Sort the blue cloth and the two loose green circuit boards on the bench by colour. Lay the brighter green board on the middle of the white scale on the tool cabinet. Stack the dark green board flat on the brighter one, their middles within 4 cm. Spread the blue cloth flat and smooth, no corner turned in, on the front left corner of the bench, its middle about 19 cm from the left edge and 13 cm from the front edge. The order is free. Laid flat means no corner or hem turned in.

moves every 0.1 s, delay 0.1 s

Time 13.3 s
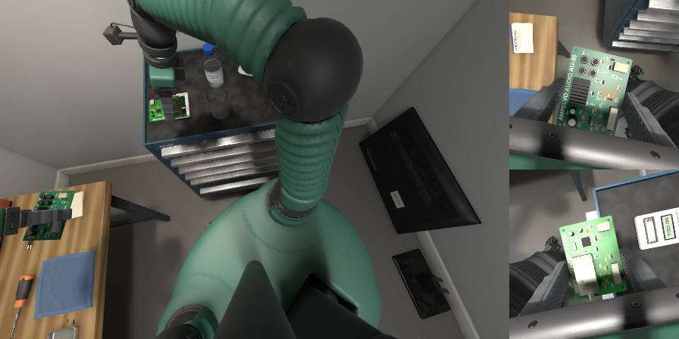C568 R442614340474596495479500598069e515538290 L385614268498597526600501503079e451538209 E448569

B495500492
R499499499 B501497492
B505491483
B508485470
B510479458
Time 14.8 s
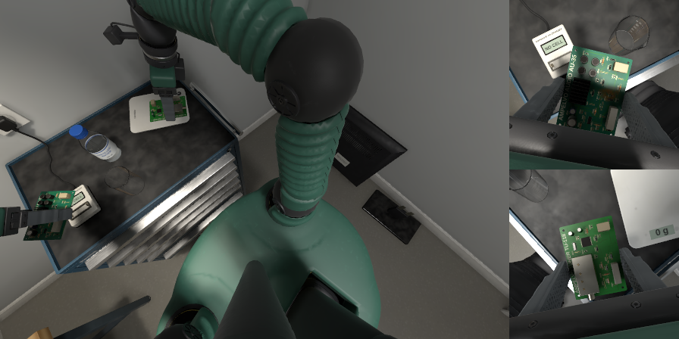C569 R443615340475597494479500598069e516538289 L385615268499597525600500503079e453538209 E448569

B508481461
B506487473
B503494486
hold
hold
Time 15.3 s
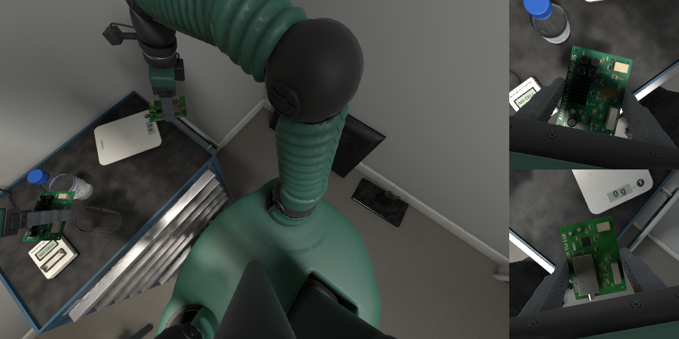C569 R442615339474596494480501598069e515538288 L385614267498597525600501503079e451538207 E448569

hold
hold
hold
hold
hold
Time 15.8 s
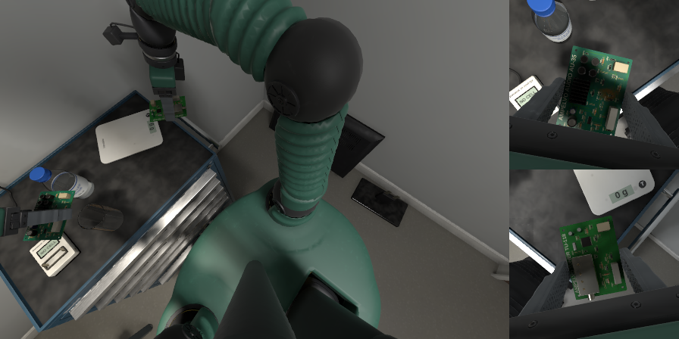C568 R443615340475597495479500598069e516538290 L385615268499597526600500503079e453538209 E448569

hold
hold
R494499499500504500500
R486500500500508500500
R478501500500512500500
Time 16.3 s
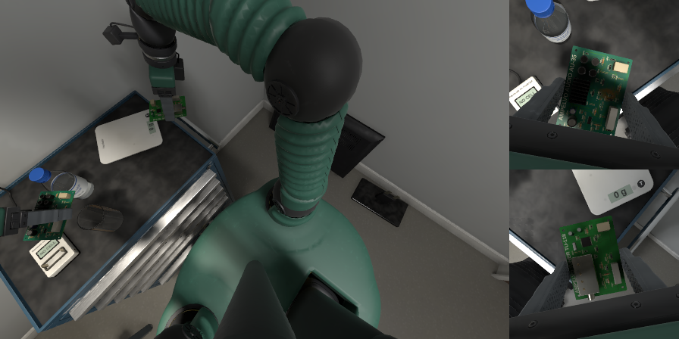C568 R442615340475597495482500598069e516539290 L385615268499597526600500503079e452538209 E448569

R473501501500515500500
R469501501501518501500
R467502501501519501500
R467502500500519501500
R467503500500519501500
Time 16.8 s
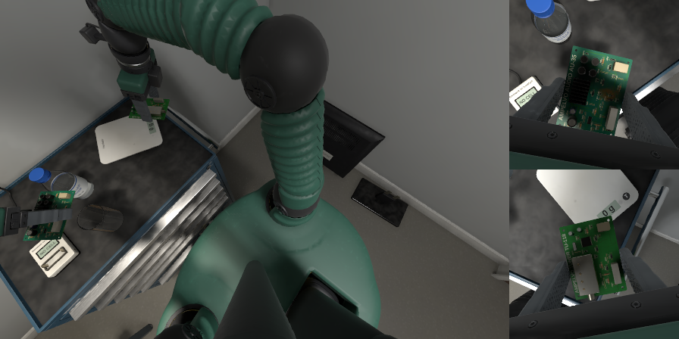C568 R427616341475597502510500600069e508541295 L385615268499597526600501503079e452538209 E448569

R467506501500519501500
R467509501501519500500
R468514501501519500500
R468518501500519501500
R468521501500519501500
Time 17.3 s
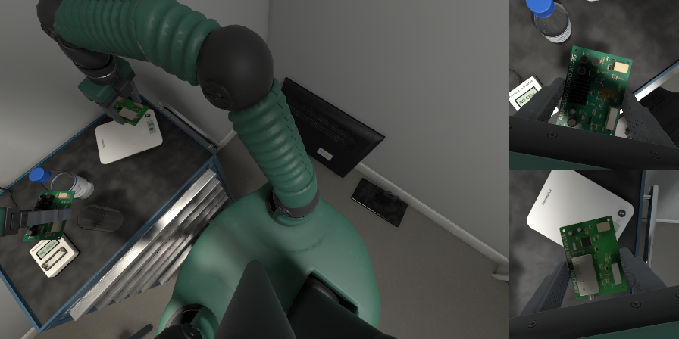C568 R409621342478597511543500590069e495547300 L385615268499597526600501503079e453538209 E448569

R468522501501519501500
R469525501501518501500
R470528500500517501500
R476532500500515501500
R482534501500511501500
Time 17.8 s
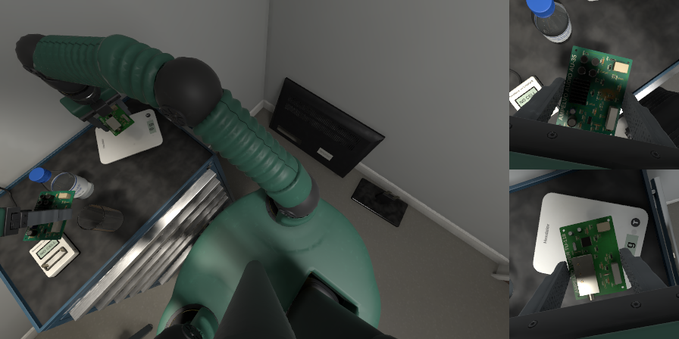C568 R392634343482597518571500571069e477559301 L385615268499597526600501503079e453538209 E448569

R489534501501507501500
R493533500501505501500
R497528500500504500500
R498520500
R500510500
